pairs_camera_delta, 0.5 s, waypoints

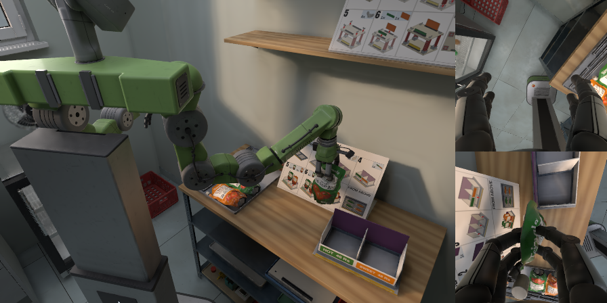R 377 86 1050, 22 79 58, -61 57 -55, 1, tips 20 -6 145, 18 12 146, -18 9 145, -18 -8 145. L -347 -136 1444, 5 84 54, 97 8 -21, 126, tips 18 74 147, 18 -74 147, -18 -74 147, -18 74 147. Base. Camera 931, -5 -84 -54

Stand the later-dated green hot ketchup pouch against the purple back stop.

R: position x=+61 y=+45 z=-84 rotation rx=-3.5 ry=-5.1 rz=+2.3 grip=-1 thumb thumb_x=-1 thumb_y=+13 thumb_z=-7 index index_x=+0 index_y=-21 index_z=-10 middle middle_x=+0 middle_y=-19 middle_z=-10 ring ring_x=+0 ring_y=+18 ring_z=-9 | L: position x=+0 y=+0 z=+0 | base forward=+0 left=+0 turn_left=+0.0
